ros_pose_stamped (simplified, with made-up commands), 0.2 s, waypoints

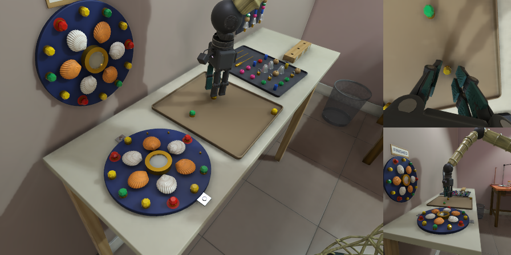R 775 -281 49, 0 1 -100, 65 -76 0, 33. Base. Camera 630 418 523, 21 -70 -69, -93 -35 6
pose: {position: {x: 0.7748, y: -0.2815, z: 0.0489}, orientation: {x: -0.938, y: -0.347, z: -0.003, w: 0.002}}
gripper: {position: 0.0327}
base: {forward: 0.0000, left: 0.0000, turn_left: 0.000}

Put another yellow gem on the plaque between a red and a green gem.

pose: {position: {x: 0.7749, y: -0.2812, z: 0.0322}, orientation: {x: -0.938, y: -0.347, z: -0.003, w: 0.002}}
gripper: {position: 0.0260}
